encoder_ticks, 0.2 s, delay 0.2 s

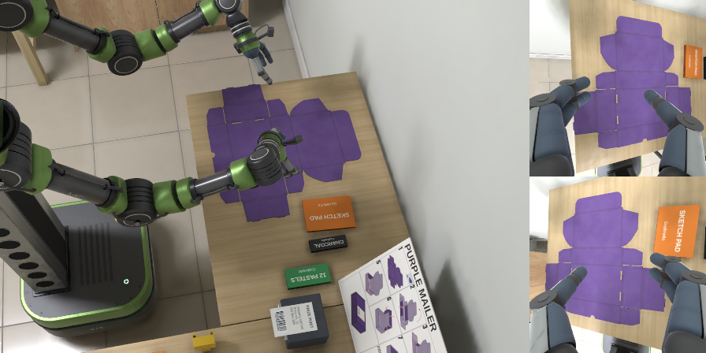R joints 1 31 81 55 -88 85, 733 -104 972, 45 26 -86, 12 -97 -23, 88, tips 0 -53 145, 12 52 147, -12 52 147. L joints 11 33 78 59 -94 79, 734 199 971, 45 -26 -85, -12 -97 23, 75, tips 0 47 146, 12 -46 147, -12 -46 147. Torso joints 614. Base. Camera 475 -935 2434, 11 46 -88, 98 -19 2
2058,2402,2972,2678,1052,3013,88,0,-53,145,12,52,147,-12,52,147,2168,2419,2939,2721,975,2945,75,0,47,146,12,-46,147,-12,-46,147,614,0,0,2048

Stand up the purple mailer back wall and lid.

2058,2400,2972,2678,1053,3011,88,0,-54,145,12,52,146,-12,52,146,2168,2418,2937,2721,978,2942,76,0,47,146,12,-46,147,-12,-46,147,570,0,0,2048
